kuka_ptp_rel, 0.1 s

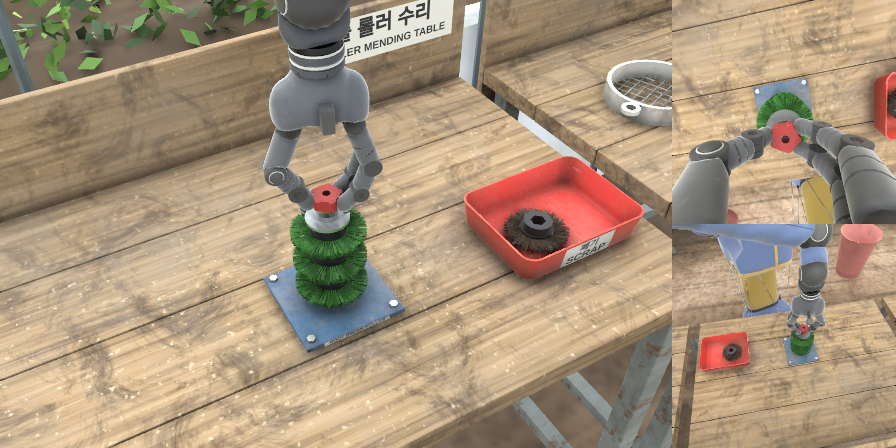R joints 124 25 -114 100 -76 28 -78, 767 -88 189, 1 0 -100, -50 -87 0, 22, tips 0 -24 176, 15 21 177, -15 21 178. Torso joints 540. Base. Camera 245 347 746, 56 -49 -67, -68 -73 -4

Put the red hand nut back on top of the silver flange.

PTP_REL {A1 -0.65, A2 0.21, A3 0.86, A4 -0.11, A5 -0.78, A6 -0.49, A7 10.43}
GRIP(7.5)
SET_torso({t1 1.0})
